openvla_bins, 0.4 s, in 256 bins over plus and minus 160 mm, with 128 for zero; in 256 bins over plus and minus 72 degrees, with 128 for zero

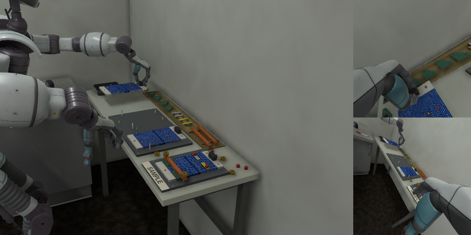R -256 120 1219, -2 90 43, 49 -36 79, 119, tips 21 -14 152, 30 130 154, 6 130 155. L -218 -219 2188, -12 92 37, -87 8 -48, 14, tips 21 -40 153, 30 -73 154, 6 -74 154. Base. Camera 824, 2 -91 -42

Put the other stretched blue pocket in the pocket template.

128 128 128 128 128 128 255 128 128 128 128 128 128 128 128 128 151 150 80 128 129 129 0 128 128 127 128 128 128 128 128 128 128 128 128
